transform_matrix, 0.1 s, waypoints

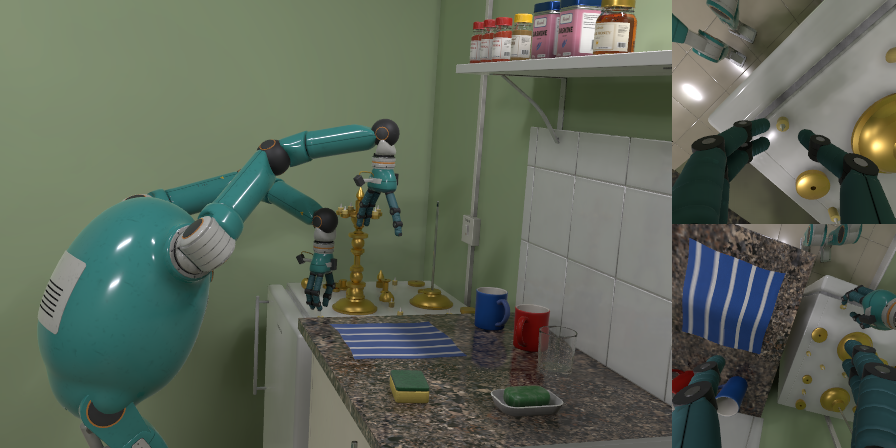R 511 -320 308, 0 0 -100, 0 100 0, 126, tips 0 -75 146, 12 74 147, -12 74 147. L 479 -109 54, -1 1 -100, 91 43 -1, 30, tips 0 24 146, 12 -23 147, -12 -23 147. Base. Camera -678 -1860 633, 56 81 -17, 83 -56 4
right matrix: -1.000 -0.001 0.001 0.511 -0.001 1.000 0.000 -0.320 -0.001 0.000 -1.000 0.308; gripper: 0.126; thumb: 0.000 -0.075 0.146; index: 0.012 0.074 0.147; middle: -0.012 0.074 0.147
left matrix: -0.425 0.905 -0.008 0.479 0.905 0.425 0.005 -0.109 0.008 -0.005 -1.000 0.054; gripper: 0.030; thumb: 0.000 0.024 0.146; index: 0.012 -0.023 0.147; middle: -0.012 -0.023 0.147
base: 0.000 0.000 0.000

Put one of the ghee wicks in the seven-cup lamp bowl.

right matrix: -1.000 0.000 0.001 0.511 0.000 1.000 0.000 -0.320 -0.001 0.000 -1.000 0.308
left matrix: -0.429 0.903 -0.006 0.480 0.903 0.429 0.000 -0.109 0.002 -0.005 -1.000 0.032; thumb: 0.000 0.025 0.146
